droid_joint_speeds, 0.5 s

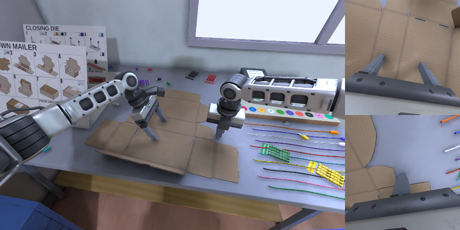R joints 84 31 -104 83 83 -71 68, 509 -152 18, 7 -1 -100, -23 -97 -1, 0. L joints 63 22 -66 62 89 -79 -72, 526 72 18, -11 -46 -88, -97 23 0, 90. Torso joints 347. Base. Head 2 43. Camera 121 4 465, 73 3 -68, 4 -100 0

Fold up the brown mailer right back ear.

[-0.03, -0.11, 0.01, -0.10, 0.00, -0.01, 0.02, 1.00, 0.00, 0.00, 0.00, -0.01, 0.00, 0.00, -0.01, 0.18, 0.000, 0.000, 0.000, 0.000, 0.00, 0.00]
